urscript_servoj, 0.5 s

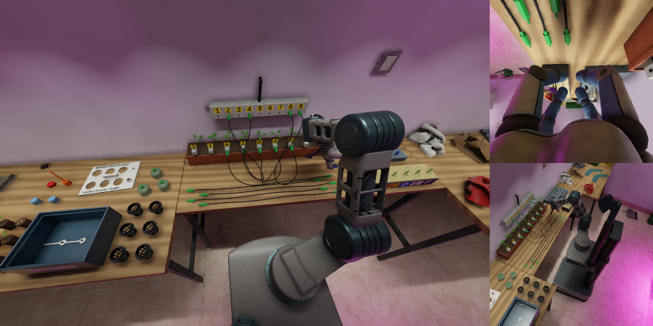R joints 72 -74 26 109 49 35 17, 468 -366 127, -1 -62 -79, 67 -59 45, 29, tips 0 -24 158, 24 0 157, 0 24 157, -23 0 158. Torso joints 539. Base. Head -8 50. Camera 17 152 726, 64 -9 -77, -14 -99 0
servoj([1.2590, -1.2893, 0.4546, 1.8944, 0.8635, 0.6194, 0.2892])
rq_move(209)
set_thumb([0.000, -0.024, 0.158])
set_index([0.024, 0.000, 0.157])
set_middle([0.000, 0.024, 0.157])
set_ring([-0.023, 0.000, 0.158])
set_torso([0.539])
set_base([0.000, 0.000, 0.0000])
set_head([-0.1405, 0.8716])

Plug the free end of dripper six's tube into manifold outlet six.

servoj([1.2672, -1.2872, 0.5779, 1.9280, 0.7843, 0.5001, 0.4203])
set_thumb([0.000, -0.025, 0.158])
set_index([0.025, 0.000, 0.157])
set_middle([0.000, 0.023, 0.158])
set_ring([-0.023, 0.000, 0.157])
set_base([0.000, 0.000, 0.0001])
